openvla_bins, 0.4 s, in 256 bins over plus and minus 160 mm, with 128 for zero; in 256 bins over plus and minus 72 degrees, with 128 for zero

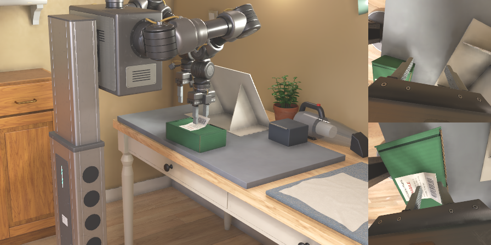R 65 -10 2140, -4 96 27, 78 -15 61, 40. L 17 -107 2321, -1 96 29, 72 -20 67, 80. Base. Camera 733, 1 -96 -29

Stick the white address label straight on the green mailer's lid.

134 133 134 135 130 120 144 128 128 128 128 128 128 185 128 128 128
